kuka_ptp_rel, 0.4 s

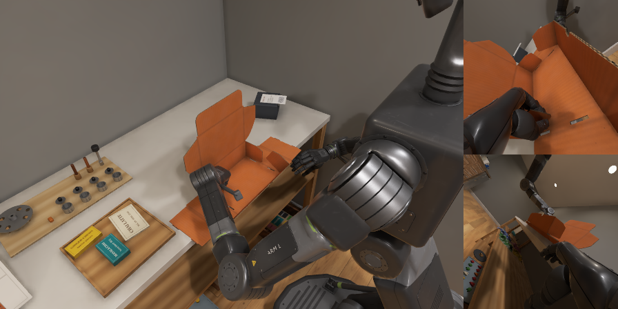R joints 12 28 -9 36 124 -86 -146, 372 -267 724, 46 62 -64, 2 71 70, 89, tips 15 -5 125, 21 99 126, 4 98 126, -13 99 121, -28 99 105. L joints 27 25 -35 88 57 -58 -55, 491 98 839, 29 -1 -96, -24 97 -8, 0, tips 18 -38 124, 23 -50 125, 5 -49 124, -12 -48 121, -27 -50 108. Torso joints 380. Base. Camera -68 613 1639, 53 -56 -64, -75 -66 -5

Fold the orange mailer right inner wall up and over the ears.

R: PTP_REL {A1 -5.15, A2 5.99, A3 0.58, A4 16.61, A5 2.92, A6 4.03, A7 10.29}
R: GRIP(79.8)
R: SET_thumb({thumb_x 0.6, thumb_y 8.9, thumb_z 0.8})
R: SET_index({index_x -0.5, index_y -3.8, index_z 0.5})
R: SET_middle({middle_x 0.0, middle_y -2.1, middle_z 0.0})
R: SET_ring({ring_x 0.0, ring_y -2.9, ring_z -0.2})
R: SET_little({little_x 0.1, little_y -0.9, little_z 0.8})
L: PTP_REL {A1 -0.04, A2 -0.01, A3 0.00, A4 -0.06, A5 0.01, A6 0.06, A7 -0.07}
